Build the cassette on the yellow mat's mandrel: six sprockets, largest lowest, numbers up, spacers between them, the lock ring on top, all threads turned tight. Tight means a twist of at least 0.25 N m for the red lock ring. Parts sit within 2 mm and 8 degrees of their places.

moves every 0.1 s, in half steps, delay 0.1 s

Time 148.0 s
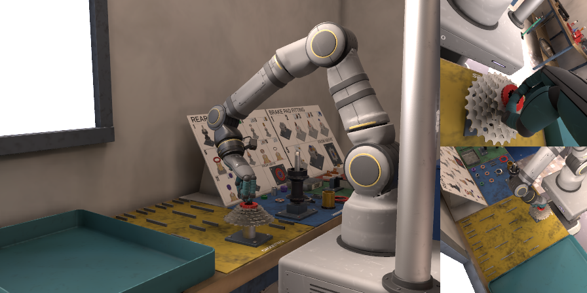C507 R517565492500600500534500406000t515533590i516542590m506538552e561478479

R533510478
R523510469
R511510465
R498510462
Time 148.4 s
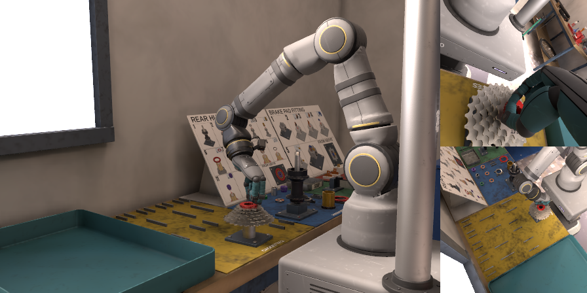C507 R522565489500600500534500406000t515533590i516541590m506538552e565477476

R486508467
R473508473
R467508486
R463508498
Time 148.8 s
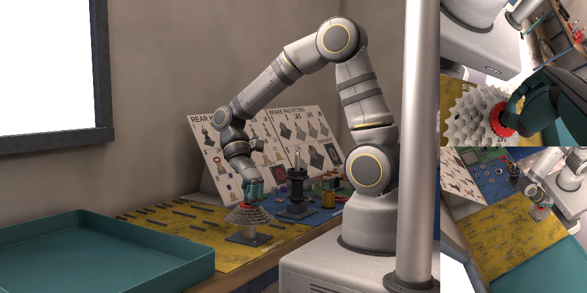C507 R519565484500600500534500406000t515533590i516541590m506538552e565476475

R466508513
R472510524
R483510533
R497510539
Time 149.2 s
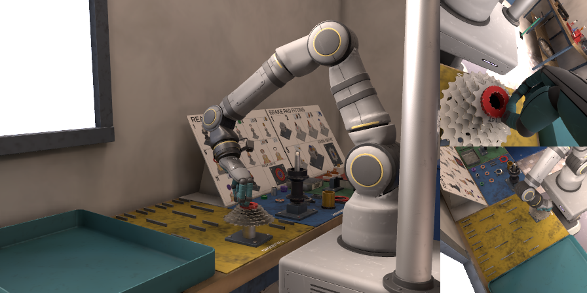C507 R514565486500600500534500406000t515534590i516542590m506538552e561478478

R511510540
R523510538
R534510525
R540510515
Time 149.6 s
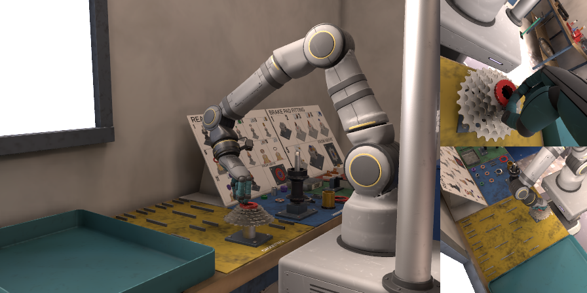C507 R515565492500600500534500406000t515534590i516542590m506538552e560479480

R541510500
R540510489
R532510477
R525510469
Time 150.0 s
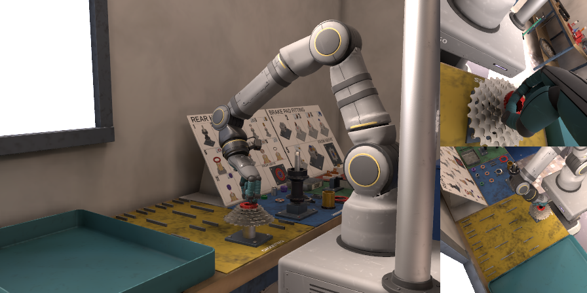C507 R520565491500600500534500406000t515533590i516541590m506538552e563478478

R512510463
R501510462
R485508464
R475508471
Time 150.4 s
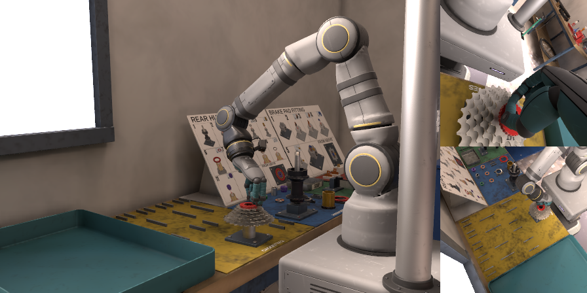C507 R522566486500600500534500406000t515532589i517540590m506538552e566476475

R466508485
R463510498
R464510512
R470510524
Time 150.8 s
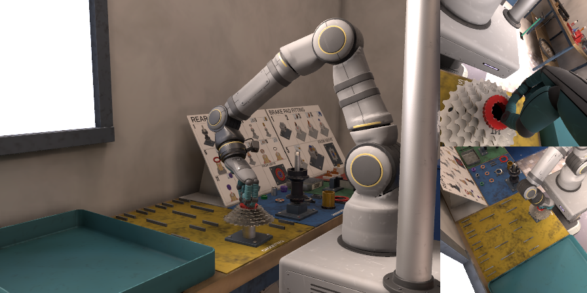C507 R517566484500600500534500406000t515533589i516541590m506538552e563477476

R480510533
R494510539
R508510538
R519510537
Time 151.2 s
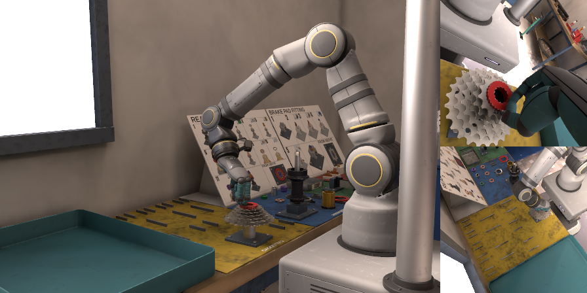C507 R513565488500600500534499406000t515534590i516542590m506538552e560479479

R521510528
R517510517
hold
hold
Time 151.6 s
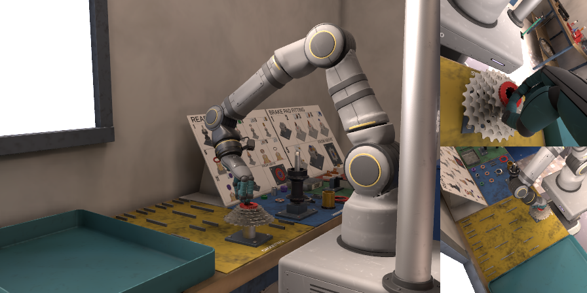C507 R515565492500600500534500406000t515534590i516542590m506538552e561479480

hold
R507500504t501505498i501495498
R510492500t500503499i500498499m500499502
R509490495500498500500t500495501i499507501m500499507
R508490491t499487501i498515501m500500507
R506494489500494500500t499481500i498517500m500500504
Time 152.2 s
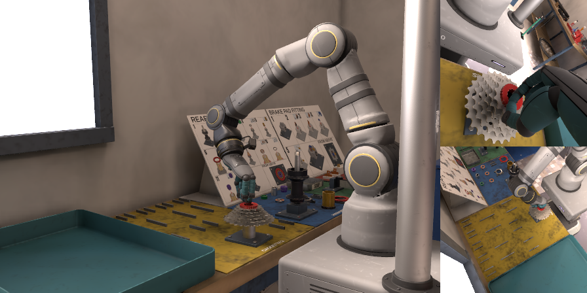C507 R516565492500600500534500406000t515533590i516544591m506537555e562478480

R506498492500492500500t498483501i498516500m500500502
R505500494500490500500i498513500m500500503
R505500494500490500500t499494500i499508500
R505500494500490500500
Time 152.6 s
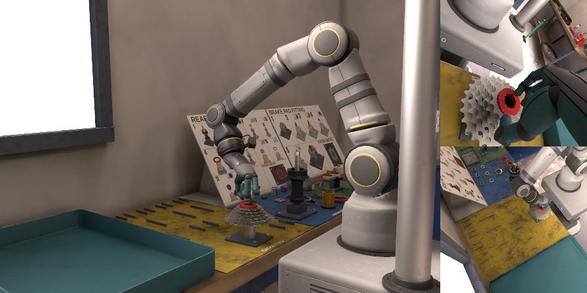C507 R517564491500600500538500408024t513514591i513564591m506537560e562478479

R505500494500490500500
R505500494500490500500
R505500494500490500500
R505500494500488500500
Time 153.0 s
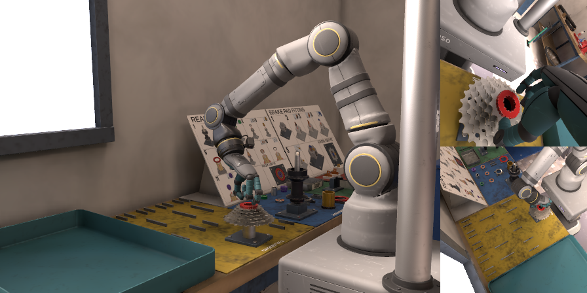C507 R518564490501600500544500410029t513511591i513568591m506537562e562478478

R505502494502490501500
R504508495502492501500
R503512497
R501510498
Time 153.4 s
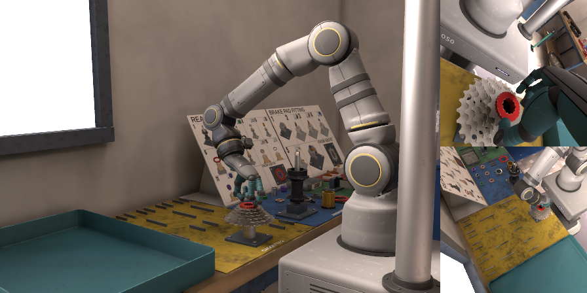C507 R518565489500600501549500413029t513511591i513568591m506537562e562478478

R503506500
R503502500
hold
hold
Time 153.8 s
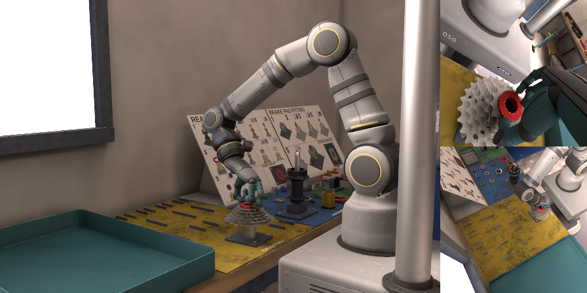C507 R518566489500600501550501413029t513511591i513568591m506537562e561478478

R503502500
R503504500t500503500i500497500
Rt501506499i501495500
Rt501505500
Rt501502500i501495501
Rt500498500i500496501
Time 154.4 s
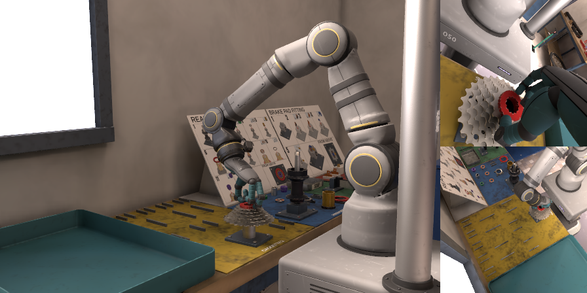C507 R518566489500600501550500413024t513514590i514563591m506537562e561478478

Rt500501500i500498500
R502504501499502502500t500503499i500498499m500499499
R500502500499514502500t500505499i500497499m500500498
R500502500500528500500
R501502498500540500500t501503500m500500498
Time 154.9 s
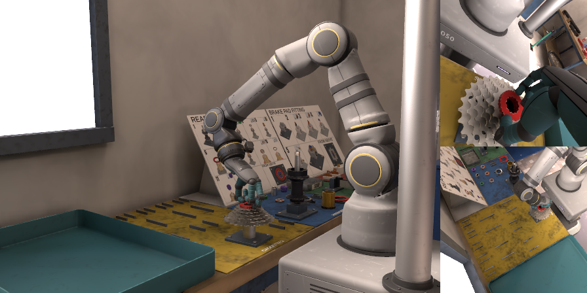C507 R518566489500600500546500411023t513515590i514563591m506537561e561478479

R503502500500546500500
R503502500500548500500
R503502500500550500500
R503502500500550500500
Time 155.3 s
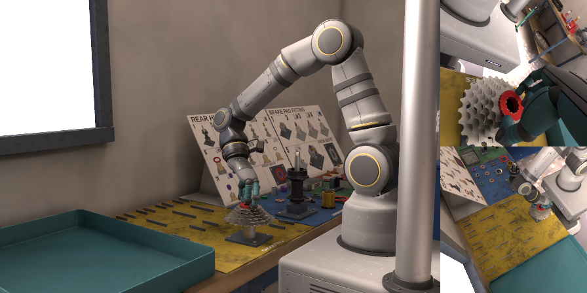C507 R518566489500600500522500402023t512515590i514563591m506537559e564477478

R503502500500550500500
R503502500500550500500
R501502498500550500500
R501502498500550500500
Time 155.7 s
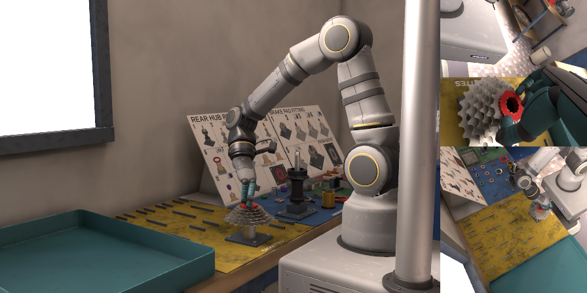C507 R518566489500600500493500400023t511515590i514563591m506537559e567476475

R503504500500548500500
R504502498500548500500
R504502498500548500500
R503502500500550500500
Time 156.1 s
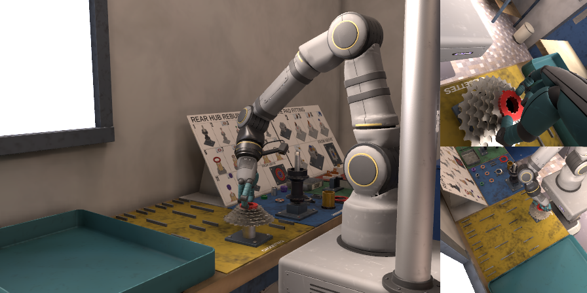C507 R518566489500600500466500406022t511515590i514562590m506537559e571475472

R503502500500550500500t504504499i500496500
R503502500500550500500
R503502500500550500500
R503502500500550500500
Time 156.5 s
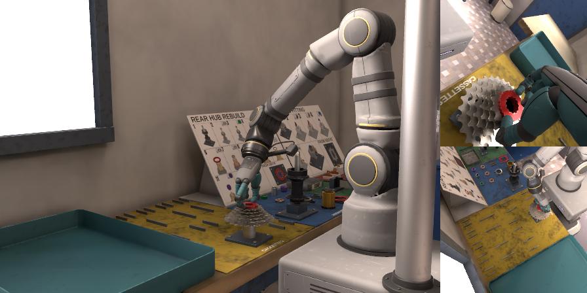C507 R518566489500600500441500419022t512515590i514563591m506537559e575474468

R504500498500550500500
R504500498500548500500
R504500498500544500500
R501502498500532500500
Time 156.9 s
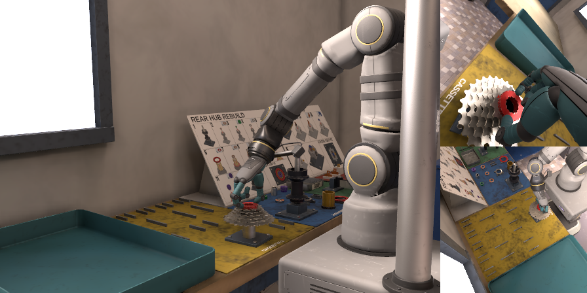C507 R518566489500600500421500439022t512515590i514563591m506537559e580473462

hold
R501504498
hold
hold
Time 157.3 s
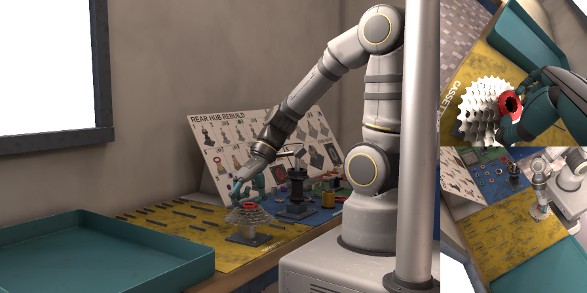C507 R518566489500600500415500447022t512515590i514563591m506537559e582473459

Rt502501500i500498500
Rt501500500i500499500
Rt500499500i500501500
Rt500498500i500502500
Rt499497500i499503500
Rt499497500i500503500
Rt500497500i500504500
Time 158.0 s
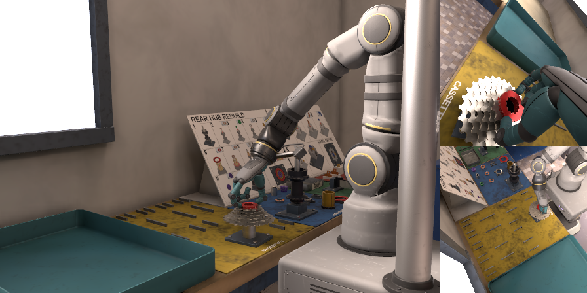C507 R518566489500600500415500447026t512513590i513565591m506537559e582473459

Rt500497500
Ri499503501
Ri499500500
Rt500498500
Ri500499500
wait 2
R503500500499486502500
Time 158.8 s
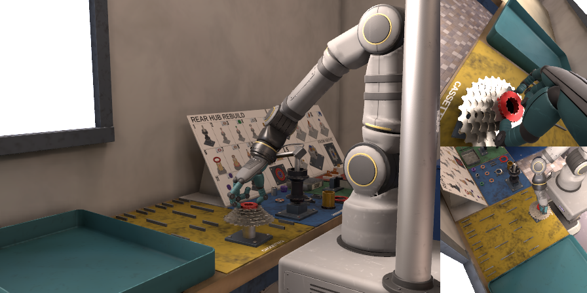C507 R518566489501600500415501448030t511510591i513567591m506537559e582473459

R503500500499474502500t501499500
R503500500500462500500t501499500
R502500501500458500500
R502500501500456500500
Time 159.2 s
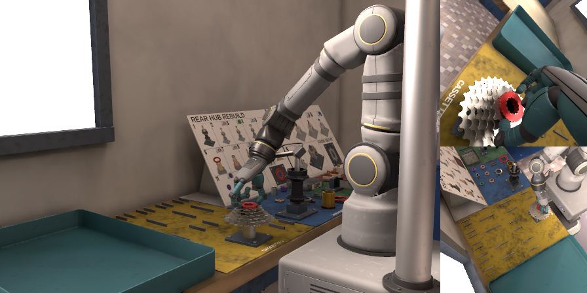C507 R518566489500600500422500438030t512509591i513567591m506537559e580473462

R502500501499454502500
R503498500500454500500
R503500500500454500500t499500500
R501500498500454500500
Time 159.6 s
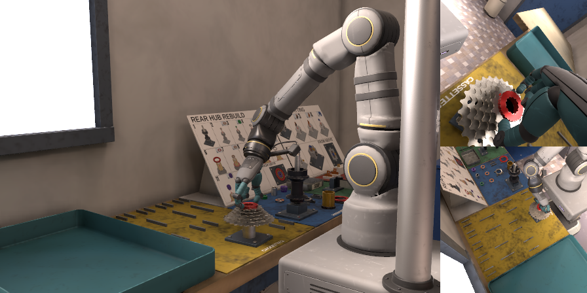C507 R518566489500600500441500419030t512509591i513567591m506537559e576474467

R500500500500454500500t500501500i500501501m500500501
R500500500500454500500
R503498500500454500500t500501500i500501500
R503500500500454500500
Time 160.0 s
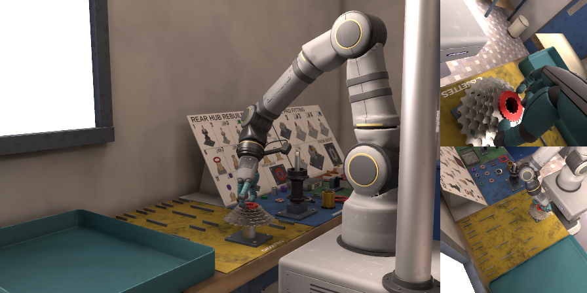C507 R518566489500600500465500406030t512510591i513568591m506537560e572474471

R503500500500456500500m500500501
R501500498500456500500t501500500
R501498498500454500500m500500502
R501500498500454500500
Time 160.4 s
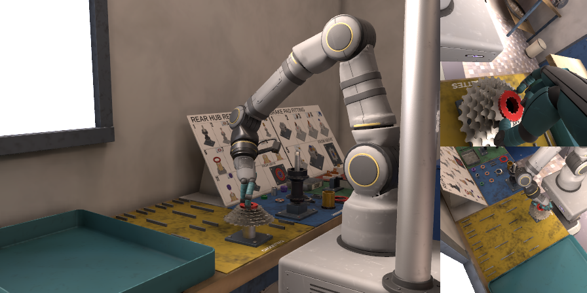C507 R518566489500600500491500400030t512510591i513569591m506537561e568476475

R502500501500454500500
R503500500500454500500
R503500500500456500500
R501502498500458500500
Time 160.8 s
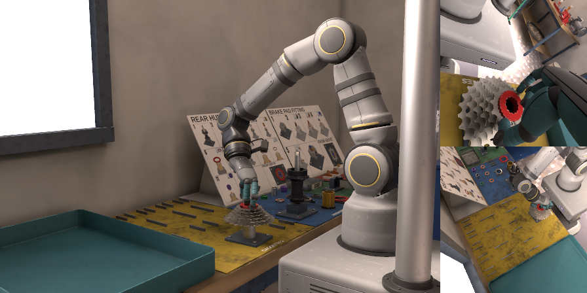C507 R518566489500600500519500402030t513510591i513569591m506537562e565477477

R500504500500462500500
R501504498500474500500
hold
hold
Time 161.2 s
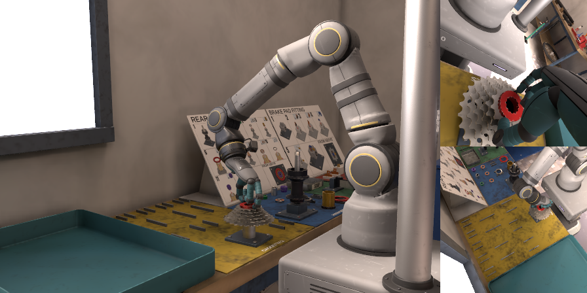C507 R518566489500600500540500409030t514510591i513569591m506537562e562478478

Rt498500500
hold
Rt497500500
Rt499505500i501495501
hold
Rt499506500
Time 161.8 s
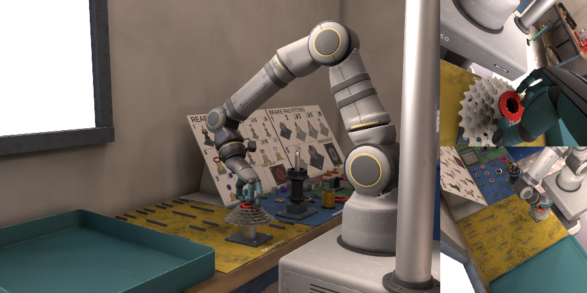C507 R518566489500600501542500409029t514510591i513568591m506537562e562478478

Ri500495500
Ri500495500
Rt498498500i500497500
Rt498502499i500497499m500500499
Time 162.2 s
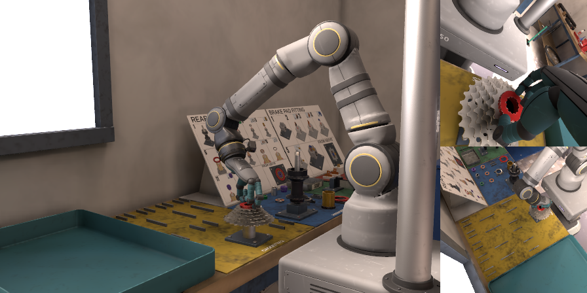C507 R518566489500600500542500409023t515514591i514562591m506537562e562478478

Rm500500498
R500502500499506502500t499504499i500497499
R500502500499516502500t500504500i500496500m500500498
R501502498500528500500
R501502498502534501500
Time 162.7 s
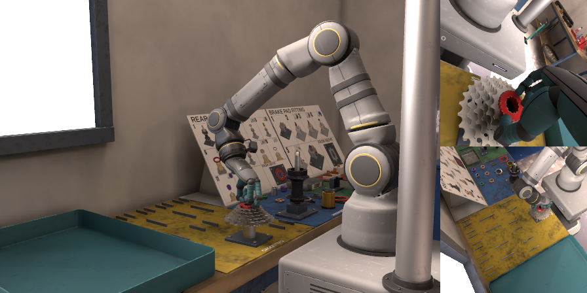C507 R518566489500600500538500407022t513515590i514562591m506537560e562478478

R501502498500538500500t501505499i501495499m500500499
R500502500500540500500
R502502501500540500500
R503504500500538500500t504506499i500493499m500500499
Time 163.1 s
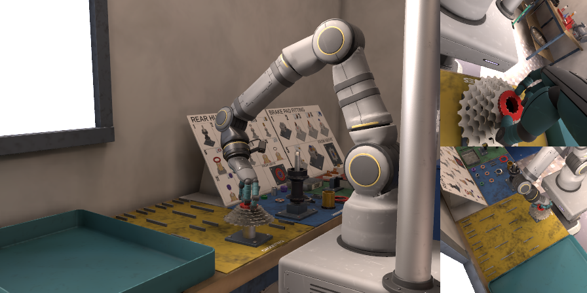C507 R518566489500600500518500402022t511515591i515563591m506537559e564477477

R503504500500532500500
hold
Rt505507498i500492498m500500499
hold
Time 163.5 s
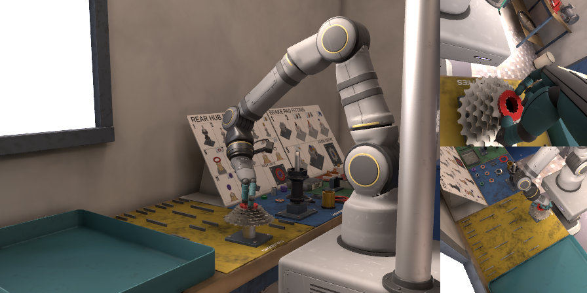C507 R518566489500600500503500400022t511515591i514563591m506537558e566476476

hold
R503502500500512500500t505508498i501491498
R503502500500522500500
R503502500500532500500t505510498i501490498m500500499
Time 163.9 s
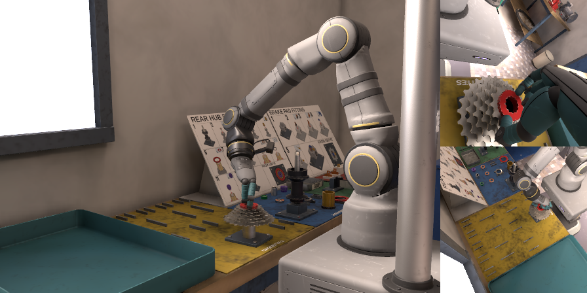C507 R518566489500600500500500400022t512515591i514562591m506537557e566476476

R504502501500538500500
R506502499500542500500t506511497i501489497m500500499
R506502499500542500500
R506502499500538500500
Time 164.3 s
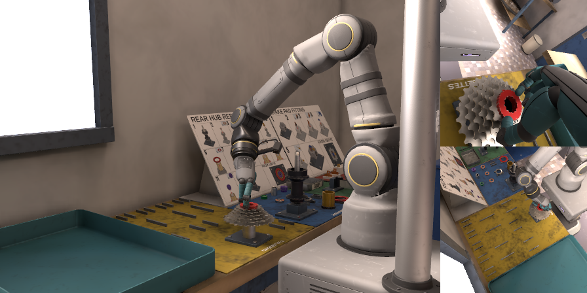C507 R518566489500600500480500402022t511515591i514562591m506537556e569475474

R506502499500534500500t507512497m500500499
R503502500500526500500
Rt507513497i501487496
R503504500500508500500t508514496m500501499
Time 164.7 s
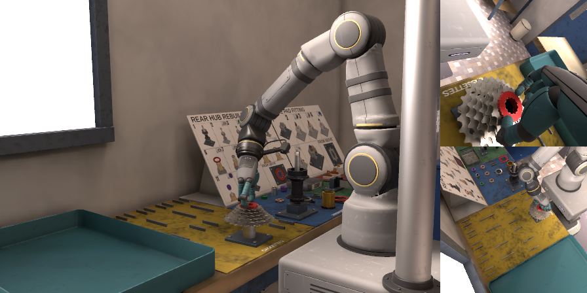C507 R518566489500600500464500407022t511515591i514562591m506537555e572474471

Rt508515496i502486495
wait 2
Rt504508498i501492498
Rt499500500i499500500
Rt499499500i499501500
Rt499498500i499502500
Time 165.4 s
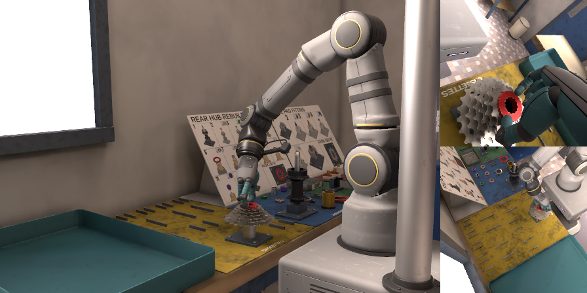C507 R518566489500600500463500407023t511515590i514562591m506538555e572474471

Rt500497500i500503500
Rt500496500i500503500
Rt500496500i500505500
Ri499505501
